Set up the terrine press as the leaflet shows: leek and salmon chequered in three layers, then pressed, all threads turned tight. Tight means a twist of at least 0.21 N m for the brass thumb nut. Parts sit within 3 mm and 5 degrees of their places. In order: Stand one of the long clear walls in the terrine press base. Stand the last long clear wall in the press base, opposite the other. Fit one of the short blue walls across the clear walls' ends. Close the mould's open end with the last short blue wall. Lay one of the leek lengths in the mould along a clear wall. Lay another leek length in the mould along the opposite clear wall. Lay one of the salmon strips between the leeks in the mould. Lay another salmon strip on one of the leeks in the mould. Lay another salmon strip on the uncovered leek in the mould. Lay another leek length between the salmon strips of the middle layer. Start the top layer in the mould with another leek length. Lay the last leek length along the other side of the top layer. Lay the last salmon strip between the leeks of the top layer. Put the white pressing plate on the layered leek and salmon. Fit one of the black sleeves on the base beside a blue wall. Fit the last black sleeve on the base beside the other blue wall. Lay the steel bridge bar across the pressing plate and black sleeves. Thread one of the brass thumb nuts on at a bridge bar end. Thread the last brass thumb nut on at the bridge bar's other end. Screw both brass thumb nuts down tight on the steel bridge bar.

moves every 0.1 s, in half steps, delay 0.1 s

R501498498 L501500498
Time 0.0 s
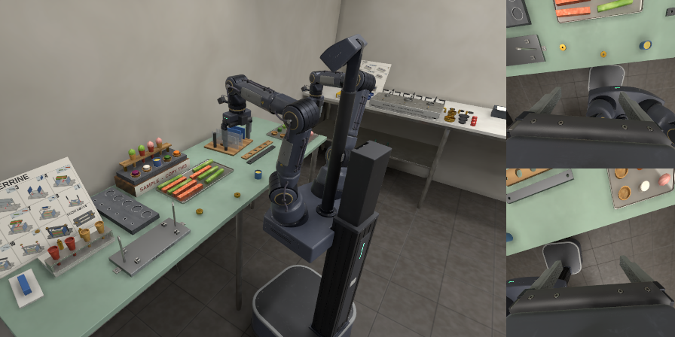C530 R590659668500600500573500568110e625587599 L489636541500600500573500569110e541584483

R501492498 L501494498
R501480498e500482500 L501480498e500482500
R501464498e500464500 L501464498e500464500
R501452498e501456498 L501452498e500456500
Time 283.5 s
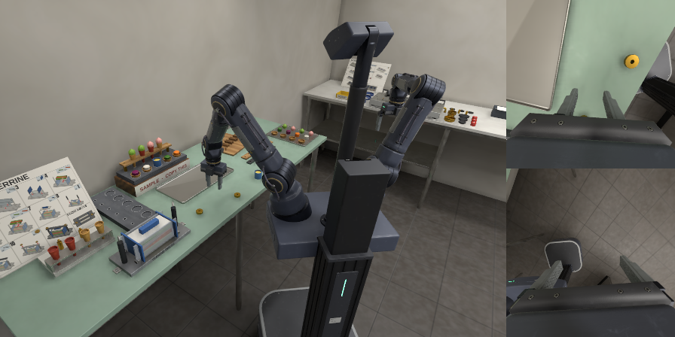C530 R675644608500600500599500511110e661574533 L464703565500600500592500460047e484584520

B557472477
B560471475
B561471474
B562470474
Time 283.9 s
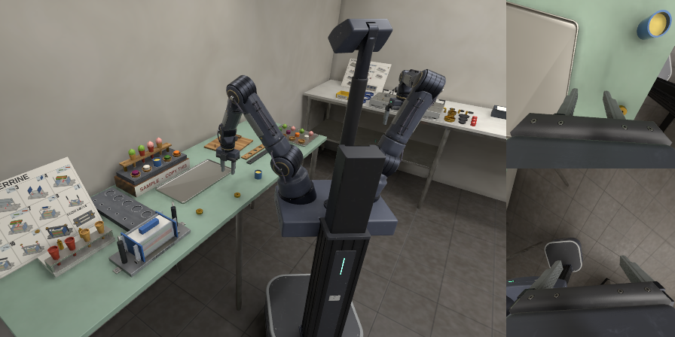C530 R693645629500600500600500503110e674574554 L480703602500600500588500453047e496584555

B559471476
B556473477
B554474477
B549476479
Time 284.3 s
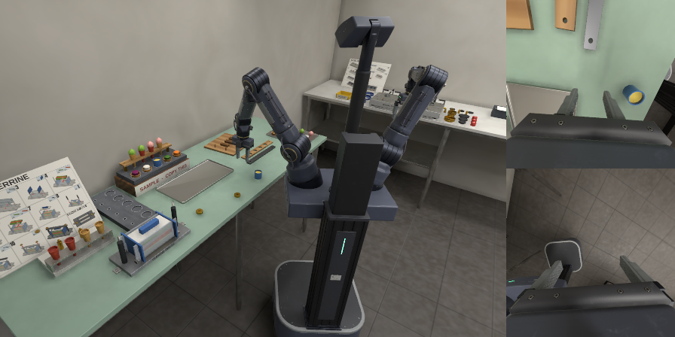C530 R711645647500600500600500496110e687574573 L497703635500600500585500447047e510584586

B544479482
B535484486
B528487489
B519491492
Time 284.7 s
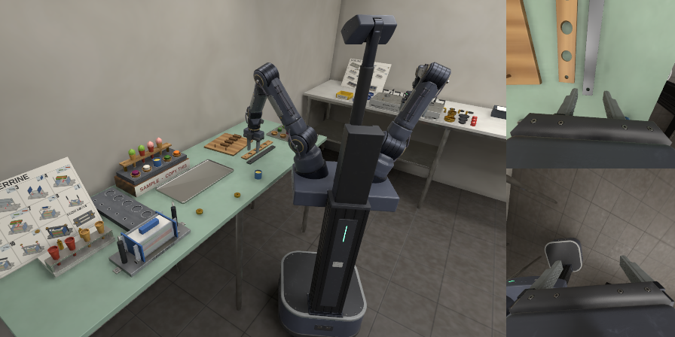C530 R724645657500600500600500491110e696574585 L509703656499600500582500443047e520584607

B510495495
hold
hold
hold
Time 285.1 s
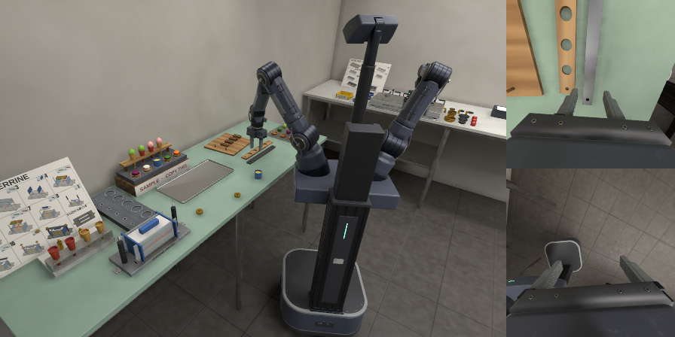C530 R726645658500600500600500490110e698574586 L512703659500600500582501442047e522584610

hold
hold
hold
hold
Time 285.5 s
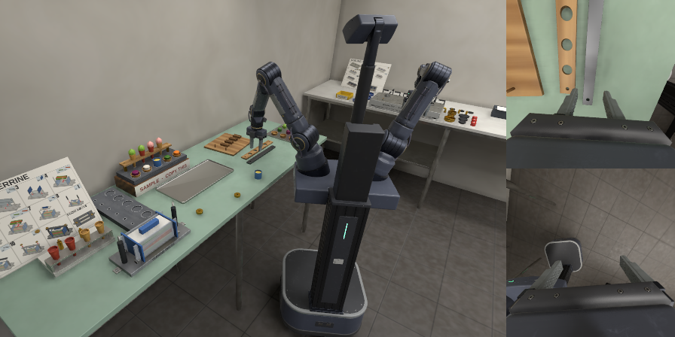C530 R726645659500600500600500490110e698574587 L512703659500600500582500442047e521584610

hold
hold
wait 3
L506506508
L513514519
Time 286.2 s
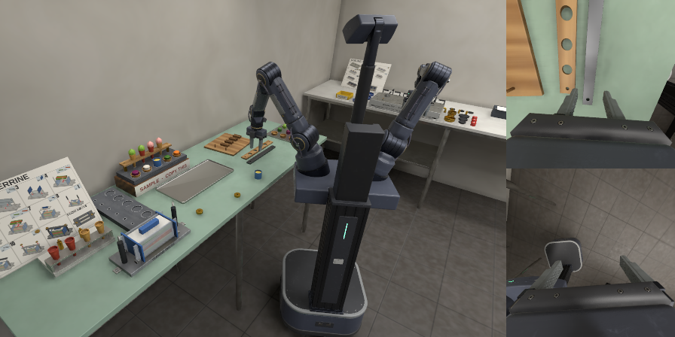C530 R726645659500600500600500490110e698574587 L512703659500600500582500442047e521585611

L522526535
L530536548
L535542554
L532540549
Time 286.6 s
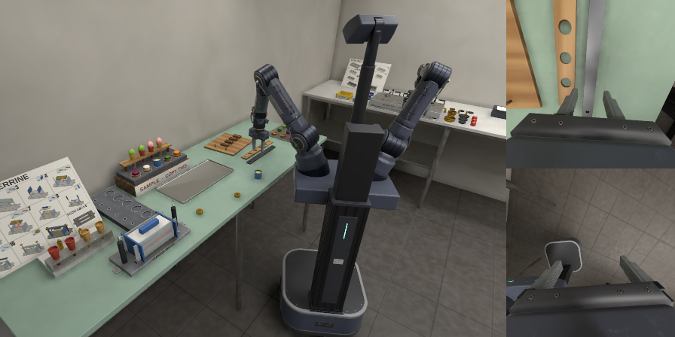C530 R726645659500600500600500490110e698574587 L517710668500600500582500442047e518591622

L522536530
L512534515
L505526504
L500516500
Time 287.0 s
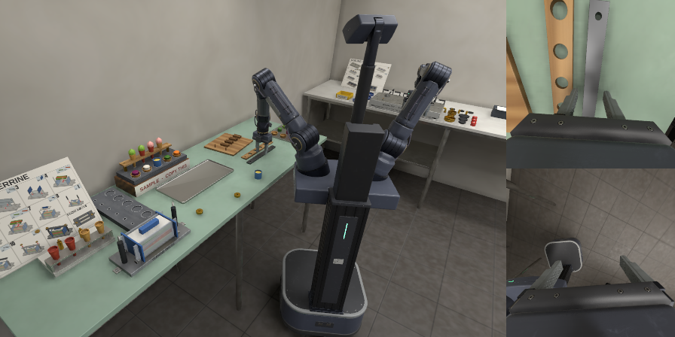C530 R726645659500600500600500490110e698574587 L521718674500600500582500442047e517596629

hold
hold
L501498498500500500460
L501500498500500500460
L501500498500500500460
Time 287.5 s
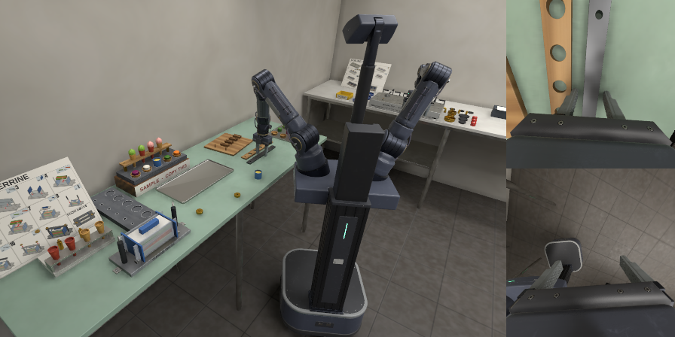C530 R726645659500600500600500490110e698574587 L521720674500600500582500442047e516597630

L501498498500500500460
L501498498500500500472
hold
hold
hold
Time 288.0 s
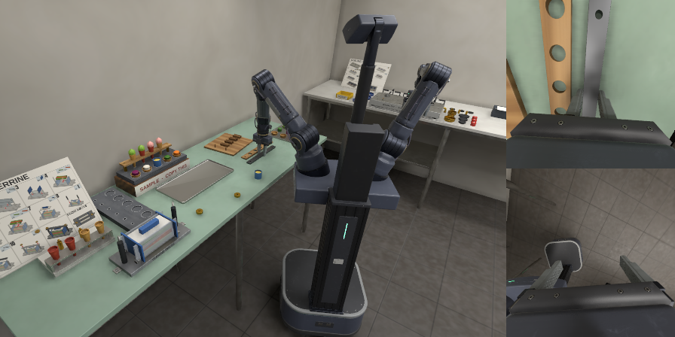C530 R726645659500600500600500490110e698574587 L521720674500600500582500442028e516597630

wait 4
L500498500
hold
hold
L500486500
L500470500
L501442498
L497424495500504500500
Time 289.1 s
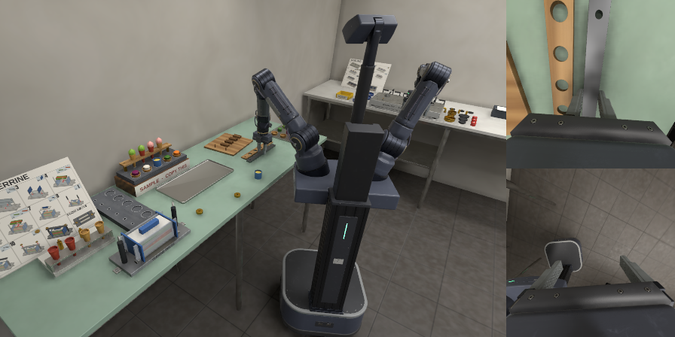C530 R726645659500600500600500490110e698574587 L521714674500600500582500442028e518594627

L489418496500516500500
R501500498 L480430496501526498500
L477446494503530499500
L475456494502532501500
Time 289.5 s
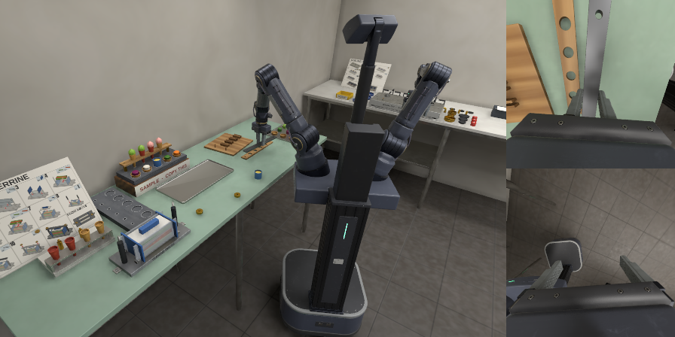C530 R726645659500600500600500490110e698574587 L517700674500600500570500429028e520587617

L475458494499532502500
L475458494500534500500
L475460494500534500500
L475460494500532500500
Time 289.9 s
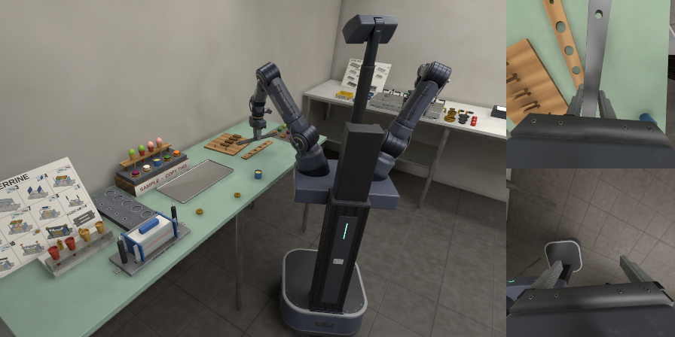C530 R726645659500600500600500490110e698574587 L512692673500600500550500413028e521585612

L475460494500532500500
L475460494502532501500
L477462492500532500500
L479464493499528502500
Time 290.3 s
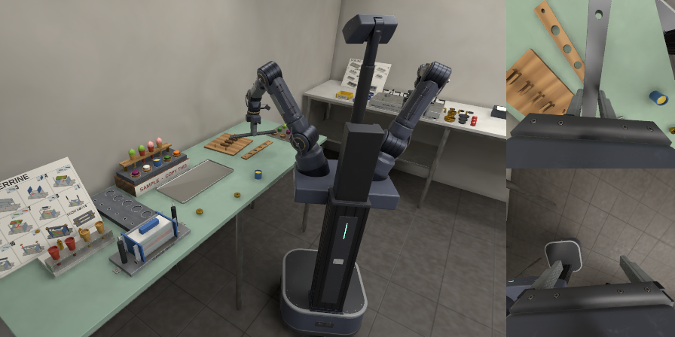C530 R726645659500600500600500490110e698574587 L506684672501600500527500404028e523583608

L485474495499518502500
L491482497500512500500
L496488499
hold
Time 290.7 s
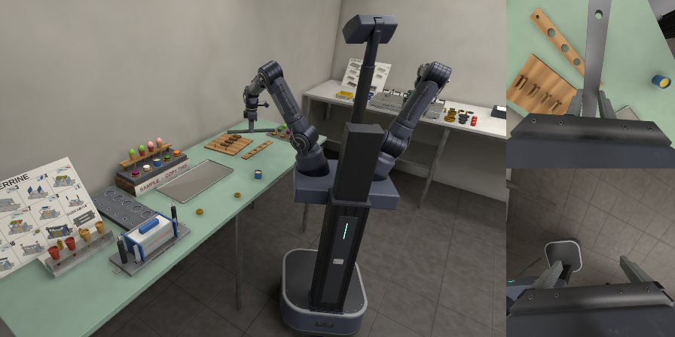C530 R726645659500600500600500490110e698574587 L504681671500600500516500401028e523582607

hold
hold
B498502503
B490507511
L499496496 B480514523
